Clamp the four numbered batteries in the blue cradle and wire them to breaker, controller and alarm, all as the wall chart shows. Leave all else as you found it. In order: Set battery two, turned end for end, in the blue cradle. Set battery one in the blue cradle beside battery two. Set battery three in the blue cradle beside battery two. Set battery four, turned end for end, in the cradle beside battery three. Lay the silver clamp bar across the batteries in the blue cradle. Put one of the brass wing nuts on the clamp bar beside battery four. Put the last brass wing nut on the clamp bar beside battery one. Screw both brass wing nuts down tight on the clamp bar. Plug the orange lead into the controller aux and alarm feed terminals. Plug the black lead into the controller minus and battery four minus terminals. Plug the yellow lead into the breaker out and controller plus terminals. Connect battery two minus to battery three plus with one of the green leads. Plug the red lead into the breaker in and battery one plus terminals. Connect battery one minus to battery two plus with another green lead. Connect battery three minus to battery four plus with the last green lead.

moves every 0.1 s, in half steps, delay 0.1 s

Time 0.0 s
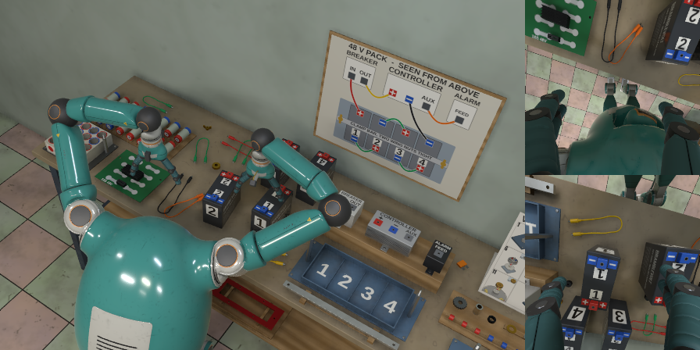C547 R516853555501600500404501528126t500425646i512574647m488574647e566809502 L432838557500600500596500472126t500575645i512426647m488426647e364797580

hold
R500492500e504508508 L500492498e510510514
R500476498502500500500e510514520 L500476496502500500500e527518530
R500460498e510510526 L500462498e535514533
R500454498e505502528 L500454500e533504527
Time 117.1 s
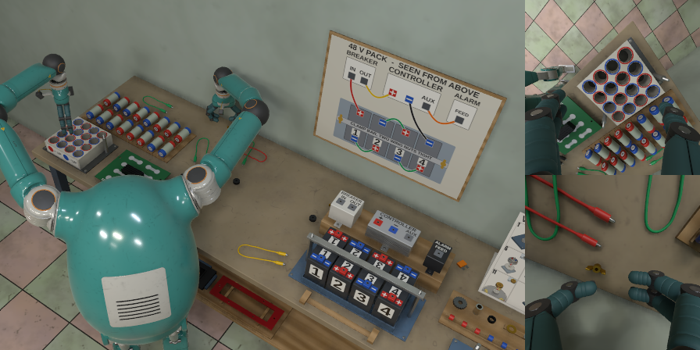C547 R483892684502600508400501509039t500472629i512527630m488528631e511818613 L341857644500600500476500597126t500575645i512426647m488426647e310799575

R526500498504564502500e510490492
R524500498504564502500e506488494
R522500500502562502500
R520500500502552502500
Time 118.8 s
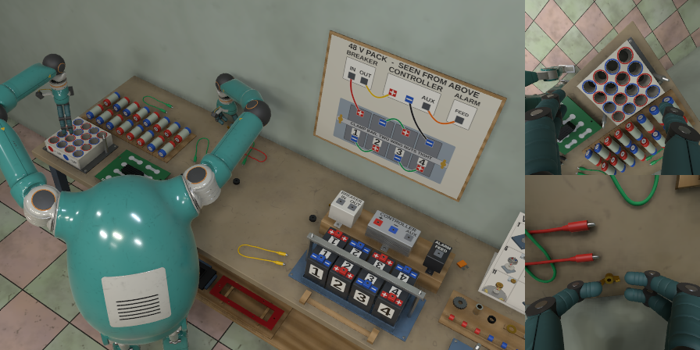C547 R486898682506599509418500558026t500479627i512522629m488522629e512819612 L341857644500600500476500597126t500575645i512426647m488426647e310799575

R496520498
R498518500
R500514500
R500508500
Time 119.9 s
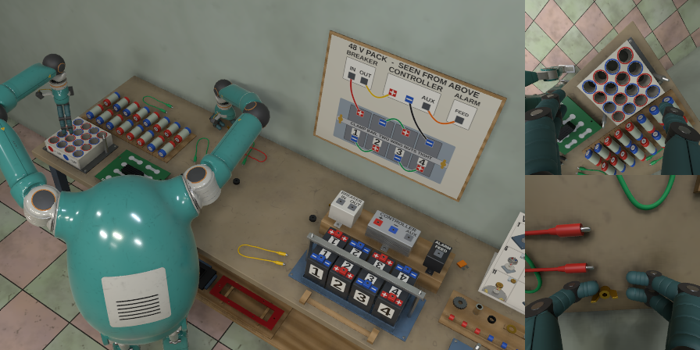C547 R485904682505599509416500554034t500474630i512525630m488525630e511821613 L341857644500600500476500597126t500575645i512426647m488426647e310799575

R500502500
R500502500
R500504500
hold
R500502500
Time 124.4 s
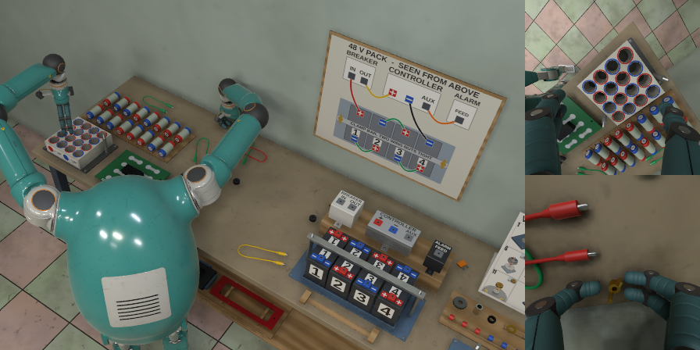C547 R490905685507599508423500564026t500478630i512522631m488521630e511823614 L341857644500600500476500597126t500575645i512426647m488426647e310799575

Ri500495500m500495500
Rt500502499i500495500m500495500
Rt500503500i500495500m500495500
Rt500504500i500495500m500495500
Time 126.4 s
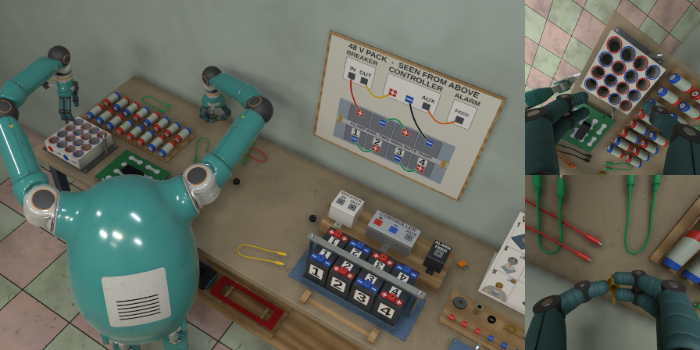C547 R472883673504600508400505492005t500486629i512509630m488509631e514812609 L346854647502600494508506600070t500550646i512462640m488463640e317800581

R453458467496436498500 L516512512500528498500t500491493i500510493m500510494
R453458465496434498500 L516514512500528498500t500491489i500503498m500503498
R453460465494434498500 L516516512500526498500t500488487i500505499m500504499
R453460467494436498500 L516514512500526498500t500489491
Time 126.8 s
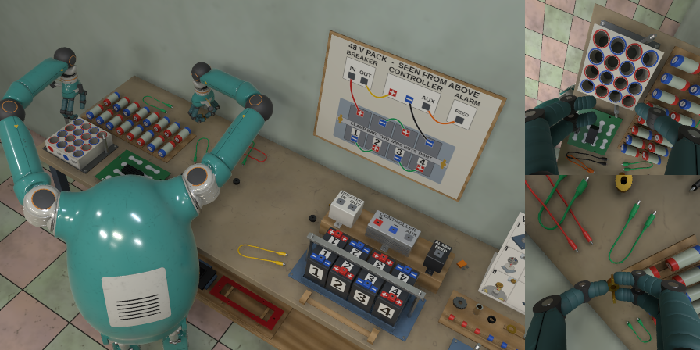C547 R462874665502600507417505445005t500486629i512509630m488509631e513809608 L349857650502600493529506596048t500538637i512472631m488473631e320804584

R453460467496436500500 L516514512502528500500t500492495
R453460467496436500500 L516516512502528500500t500497501m500502500
R453458467496436498500e482480502 L516516512502528500500t500495501i500508497m500509497
R453460467496436498500e474478506 L516514512504528498500t500500499i500500501m500501500
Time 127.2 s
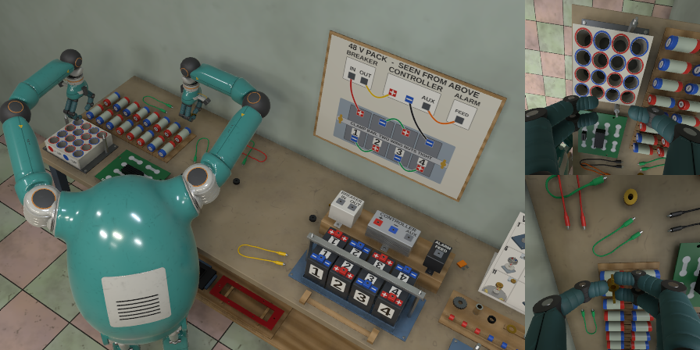C547 R452865658500600504452503412005t500486629i512509630m488509631e511806609 L353860652501600494548505588036t500528631i512475630m488475630e323806587

R453460467496436498500 L516514510506528498500t500498498i500499500m500499500
R451458465496436498500 L516514510506526500500
R455460467496438498500 L516514510504526502500
R463468473496446500500 L514512510504522502500i500499500
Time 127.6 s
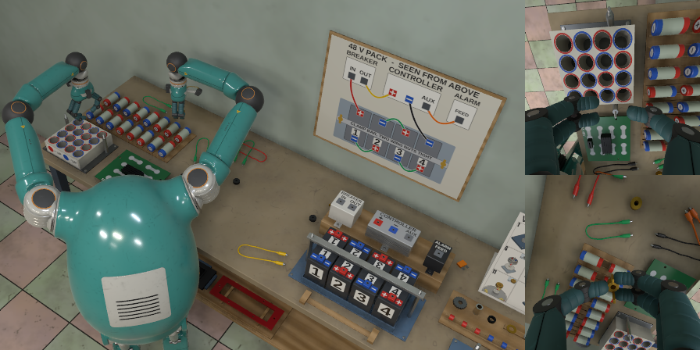C547 R442856651500600501499501400005t500486629i512509630m488509631e505802610 L356863655500600498565502576033t500526629i512476630m488476630e324808588

R472476481498460500500 L510508508504516500500
R484488488498480500500m500495497
L500502500502502500500
R502502500500500500500
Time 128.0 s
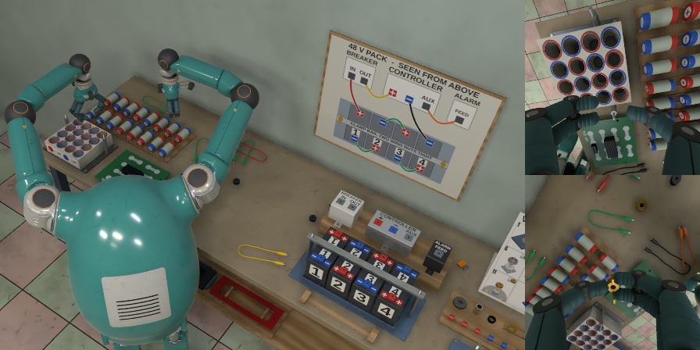C547 R437851647500600499523499403005t500486629i512509630m488509630e501801611 L358865656500600500572500569033t500526629i512475630m488476630e325809589

R502500502 L500500500500500500500
hold
B498497497
B495493492
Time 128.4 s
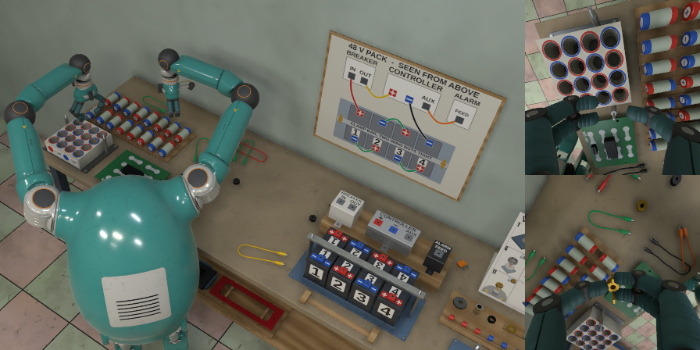C547 R437851647500600500523499403005t500486629i512509630m488509630e501801611 L358865656500600500573500569033t500526629i512475630m488476630e325809589

B491487486
B488482480
R504500498 B484477475
B481474471
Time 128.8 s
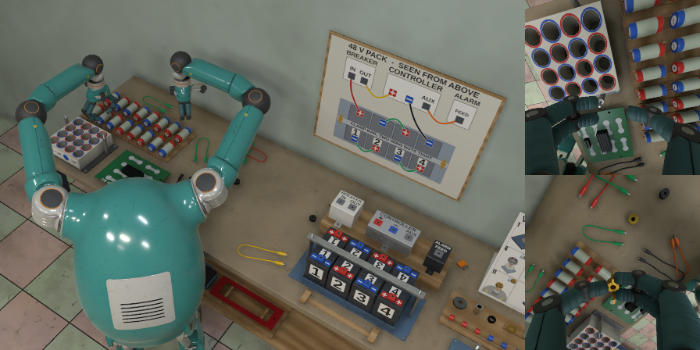C547 R450851643500600500518499402005t500486629i512509630m488509630e511801606 L372865656500600500576500565033t500526629i512475630m488476630e334809590

B479471467
B477468464
B476466462
B475465461
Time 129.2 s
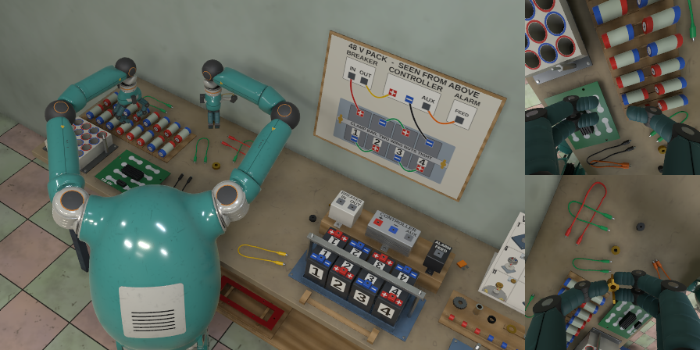C547 R478852632500600499508499400005t500486629i512509630m488509630e534801590 L402865653500600500582500557033t500526629i512475630m488476630e356809592

B475465460
B475466461
B476467462
B478469465
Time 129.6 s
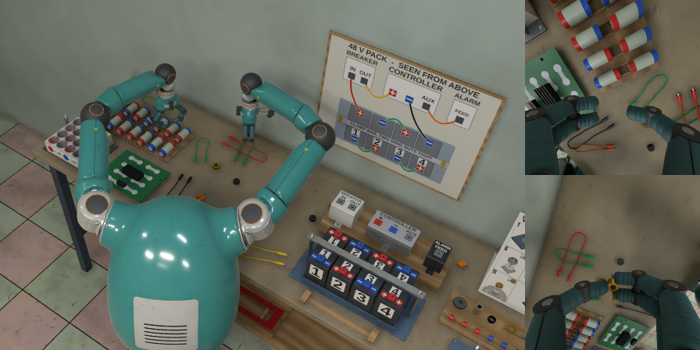C547 R510852616500600500496500400005t500486629i512509630m488509630e560801567 L436865646500600500588500547033t500526629i512475630m488476630e383809591

B480472468
B482475472
B485479476
B489483482
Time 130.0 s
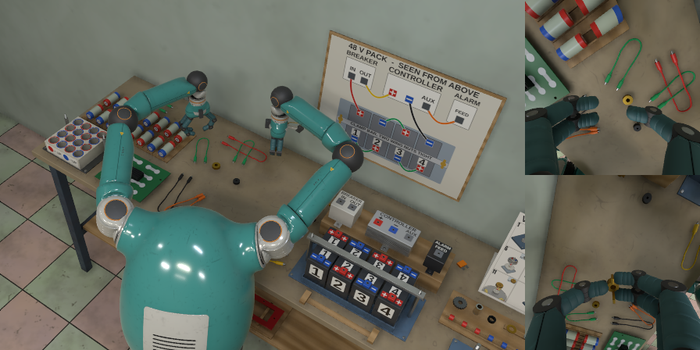C547 R533852601500600500486500401005t500486629i512509630m488509630e579801547 L463865638500600500592500538033t500526629i512475630m488476630e406809588

B492488487
B496494493
B499498497
B499496497
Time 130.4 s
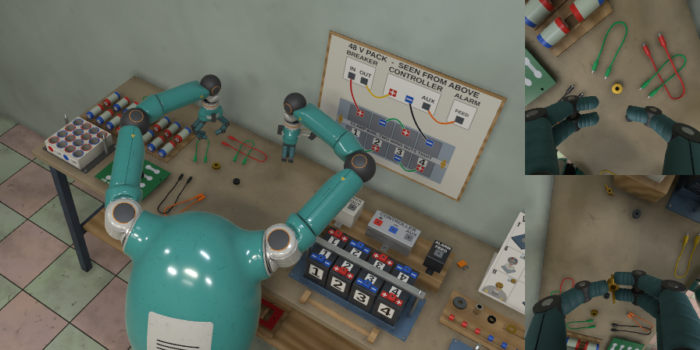C547 R541851595500600500483500401005t500486629i512509630m488509630e586801537 L472865634500600500594500535033t500526629i512475630m488476630e415809586

Rt500503499i500496498 B498492493
B497487488
B496482483
B495477480
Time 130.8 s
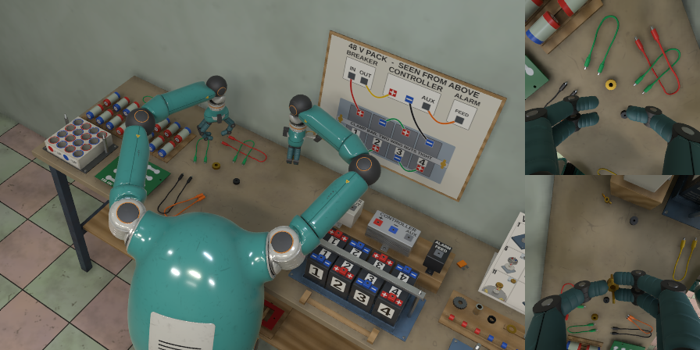C547 R547851592500600499480500402005t500486630i512508630m488508630e590801534 L479865633500600500595500532033t500526629i512475630m488476630e420809586

B495474477
B494471474
B493469471
B492467469
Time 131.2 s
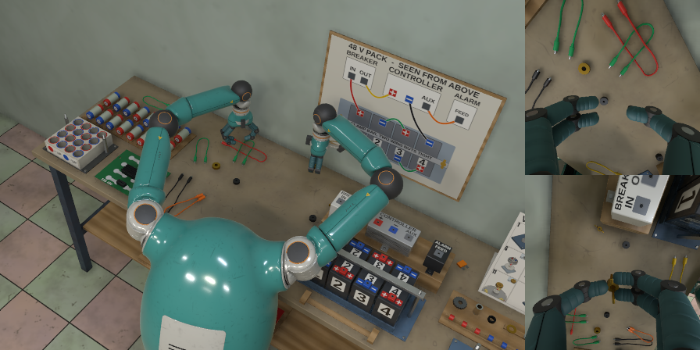C547 R566852581500600499473499404005t500486630i512508630m488508630e604801521 L502865627500600500597500525033t500526629i512475630m488476630e438809584

B491465467
B491464467
B492463466
B492463467
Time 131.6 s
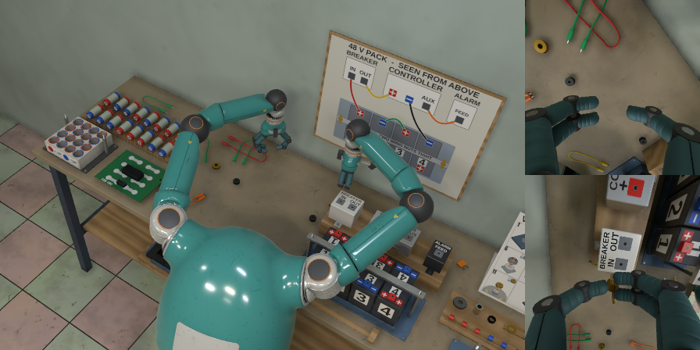C547 R591851564500600500464500407005t500486630i512508630m488508630e622801501 L531865616500600500599500515033t500526629i512475630m488476630e463809581

B492464467
B492466469
B492468470
B493471473
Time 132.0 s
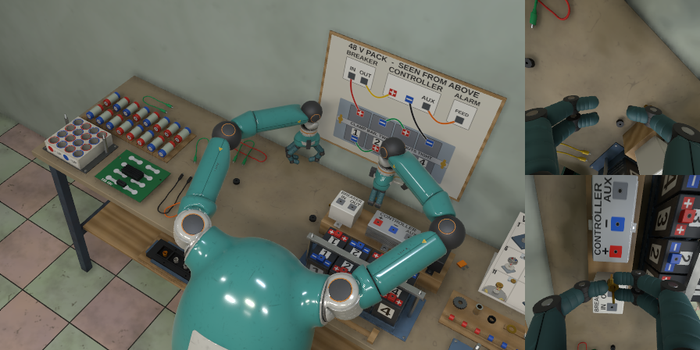C547 R613852545500600500455500411005t500486630i512508630m488508630e638801479 L559865603500600500600500506033t500526629i512475630m488476630e488809574

B494474475
B495477479
B496481483
B497485487
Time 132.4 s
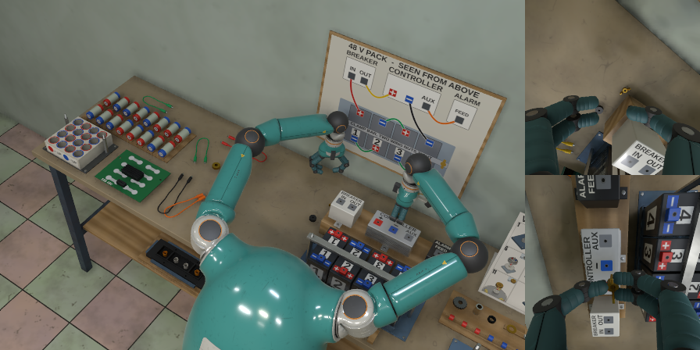C547 R628852530500600500448500414005t500486630i512508630m488508630e648801461 L578865592500600500600500498033t500526629i512475630m488476630e506809568

B498490490
B499495494
hold
hold
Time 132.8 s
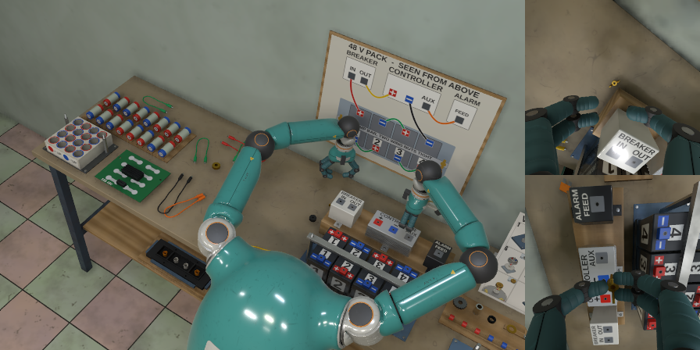C547 R633852525500600500446500416005t500486630i512508630m488508630e652801454 L585865587500600500600500496033t500526629i512475630m488476630e513809565

hold
hold
hold
L502556498500498500500
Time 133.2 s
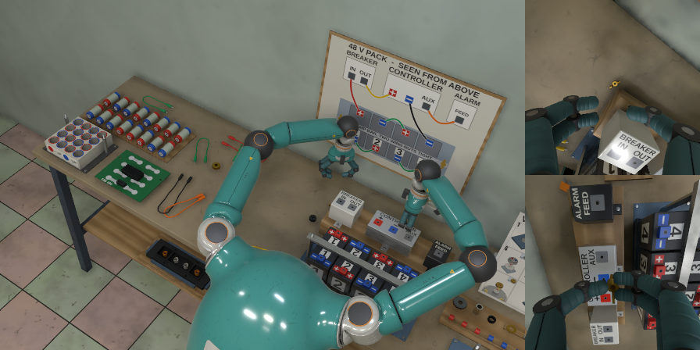C547 R632852525500600499446500416005t500486630i512508630m488508630e652801454 L584865588500600500600500496033t500526629i512475630m488476630e513809565

L506612496
L506634494500498500500
L508620494
L504574494500498500500
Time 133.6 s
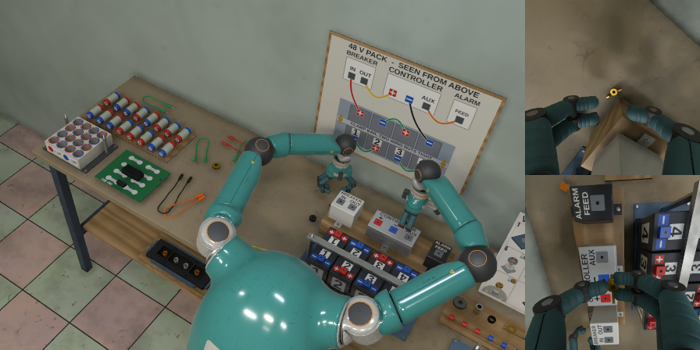C547 R633852525500600499446499416005t500486630i512508630m488508630e652801454 L585887587500600500600500498033t500526629i512475630m488476630e514818567

L500524498
L500500500
hold
hold
L500512500t500504500i500496500m500495500
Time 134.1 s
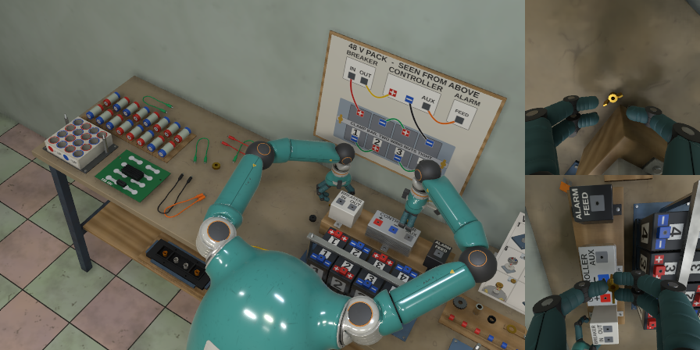C547 R632851525500600499446500416005t500486630i512508630m488508630e652801454 L586894586500600500600500498033t500526629i512475630m488476630e515823568

L498526500
L496534500
L498534498500500498500
L500528498
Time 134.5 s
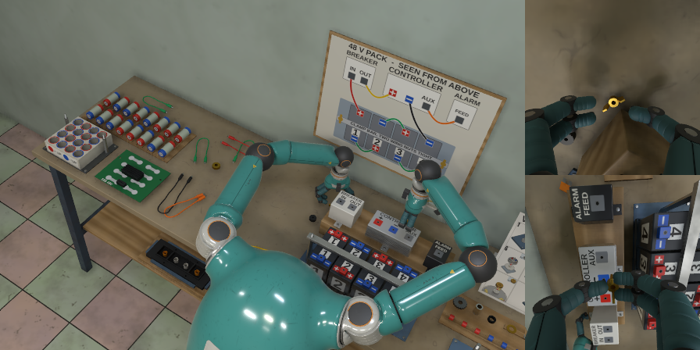C547 R633852525500600499446499416005t500486630i512508630m488508630e652801454 L585898587500600500600500498041t500529629i512472630m488471630e514826568

L500522500
L500518500
L500514500
Lm500500501
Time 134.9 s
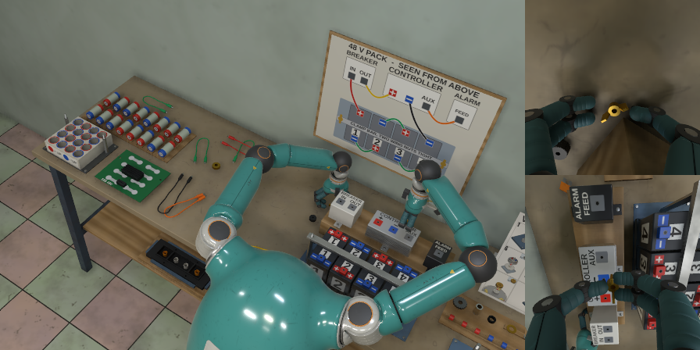C547 R633851525500600499446500416005t500486630i512508630m488508630e652801454 L585904586500600500600500498042t500530629i512471630m488471630e514828568

Li500500501
hold
Lt500500501
Li500499502
Lm500500502
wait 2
L498504504t500495500i500504500m500505500
L496500506t500499500i500501500m500501500
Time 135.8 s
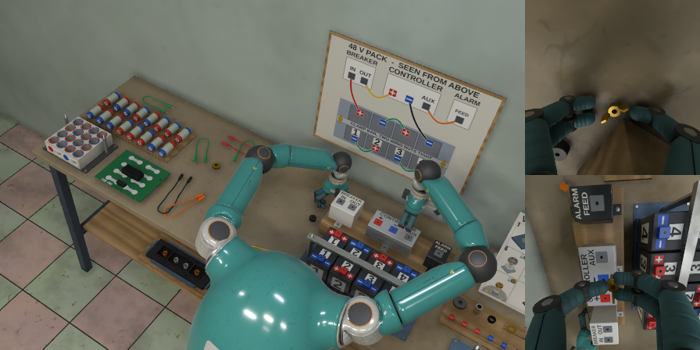C547 R632852525500600499446500416005t500486630i512508630m488508630e652801454 L585904586500600500600500498042t500530630i512471630m488471630e515828568

L494500508500500500500t500490496i500508497m500508497
L496500508t500482491i500515494m500514494
L496498508t500476487i500520491m500520491
L496498510t500483492i500515494m500515494
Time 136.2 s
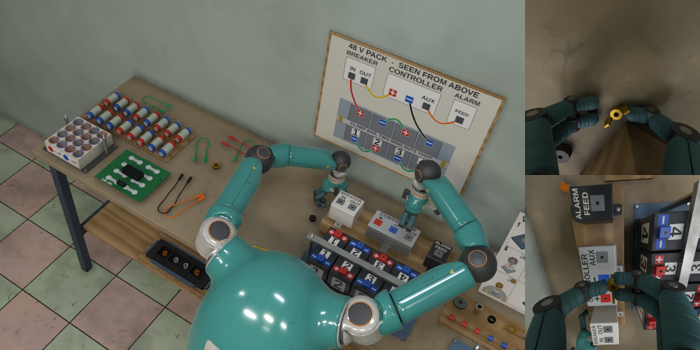C547 R633852525500600499446499416005t500486630i512508630m488508630e652801454 L584904588500600500600500498025t500521626i512479628m488478628e514828569

L498500508t500513506i500491505m500491505
Lt500518509i500485508m500491505
Lt500521509i500484507m500489505
L500500500t500508503i500493502m500495502
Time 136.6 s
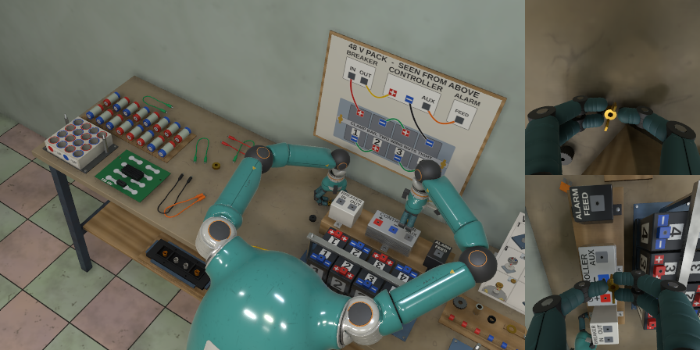C547 R633851525500600499446500416005t500486630i512508630m488508630e652801454 L584904589500600500600500498021t500519627i512482629m488480629e514829569

Lt500500501i500498500m500499500
hold
L498502498t500497500i500501500
hold
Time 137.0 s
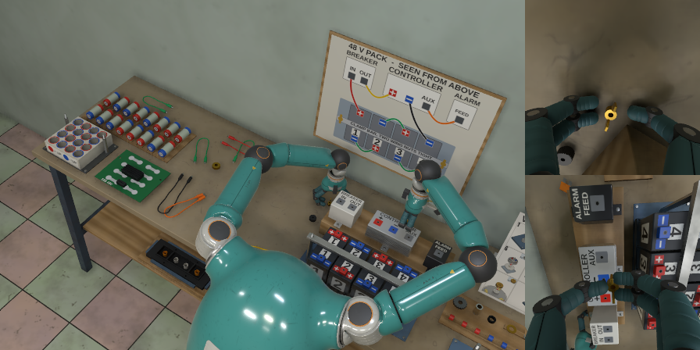C547 R633851525500600499446500416005t500486630i512508630m488508630e652801454 L584903589500600500600500498034t500527630i512475631m488475631e514829569

L498500498t500499499
Rt500504498i500498499
hold
hold
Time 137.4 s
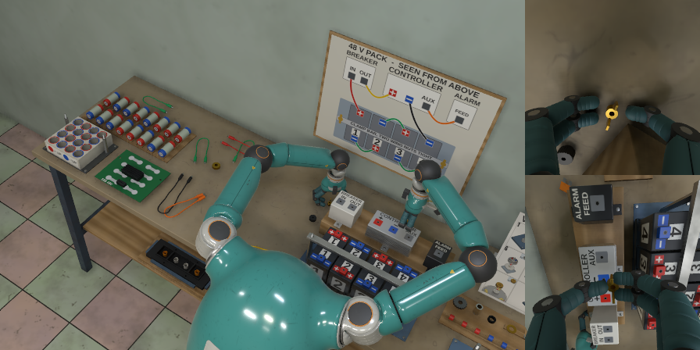C547 R633851525500600499446500416005t500486630i512508630m488508630e652801454 L583904589500600500600500498032t500525629i512476631m488475631e513828569

hold
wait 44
Lt500496500i500505500m500505500
hold
Li500505500m500505500
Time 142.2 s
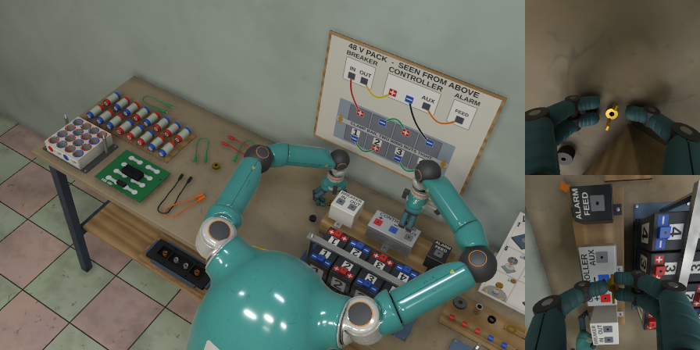C547 R633851525500600499446500416005t500486630i512508630m488508630e652801454 L583903589500600500600500498028t500523629i512478631m488477631e513828569

Lt500497500i500504500m500505500
hold
Lt500497500
Lt500500499i500502499m500502499
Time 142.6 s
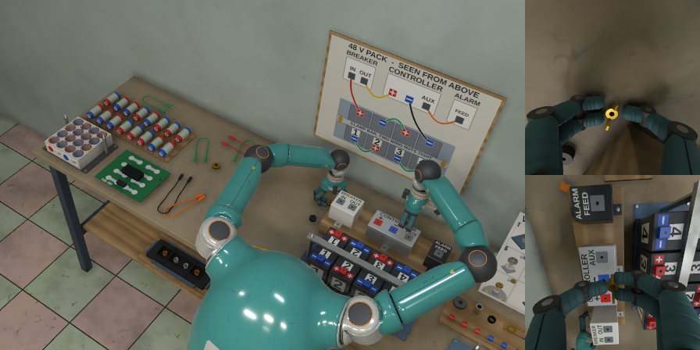C547 R633851525500600499446500416005t500486630i512508630m488508630e652801454 L584903589500600500600500498019t500520629i512483631m488483631e513828569

Lt500493496i500507497m500507497
Lt500499499i500502499m500502499
Lt500494498i500505498m500505498
Lt500502503i500497502m500497502
Lt500502502
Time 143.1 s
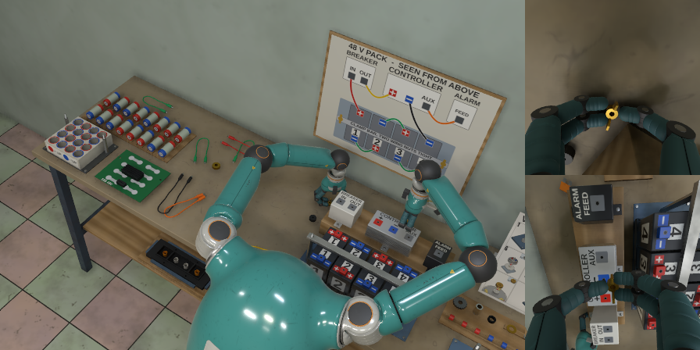C547 R633851525500600499446500416005t500486630i512508630m488508630e652801454 L583903589500600500600500498012t500516627i512487629m488487629e513828569

hold
hold
Lt500494500i500505500m500505500
hold
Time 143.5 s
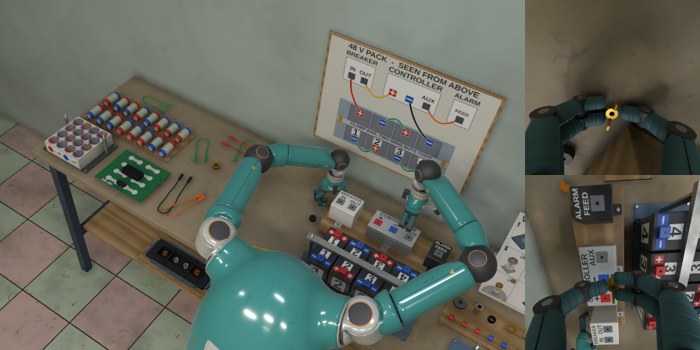C547 R633851525500600499446500416005t500486630i512508630m488508630e652801454 L583903589500600500600500498016t500518629i512484631m488484631e513828569

Li500505500m500505500
Lt500501500i500505500m500501500
Li500505500
Li500505500m500500499
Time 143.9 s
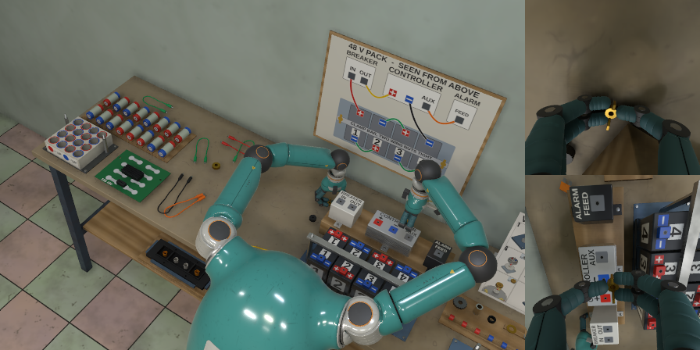C547 R633851525500600499446500416005t500486630i512508630m488508630e652801454 L584903589500600500600500498008t500514630i512490631m488488631e513828569

Lt500499499i500501499m500502499
Lt500496498i500501498m500503498
Li500501498m500504498
Lt500496499i500502499
